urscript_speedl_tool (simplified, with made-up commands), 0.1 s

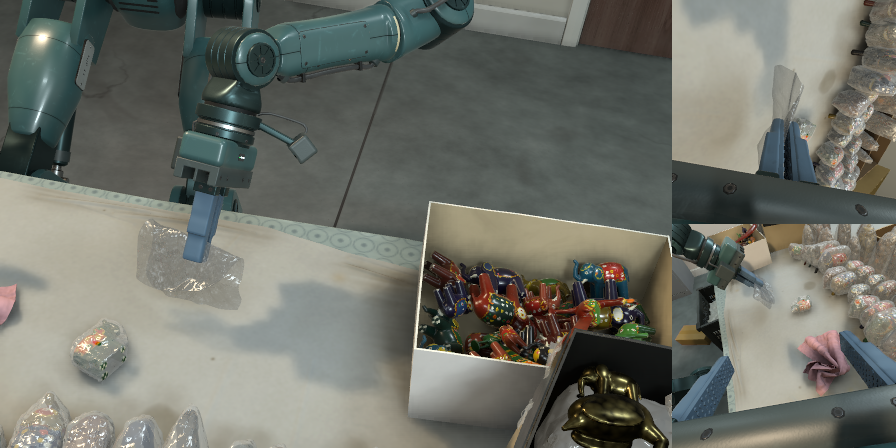R -430 497 727, 79 50 -36, -41 -1 -91, 110. L -110 616 654, -19 79 -58, -24 -62 -75, 3. Camera 699, 4 66 75, 100 -6 0

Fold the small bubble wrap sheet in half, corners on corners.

right: speedl(in_tool([0.000, 0.000, 0.000, 0.00, 0.00, 0.00]), a=5)
right: rq_move(0)
left: speedl(in_tool([0.007, -0.032, 0.051, -0.34, 0.02, 0.03]), a=5)
left: rq_move(250)
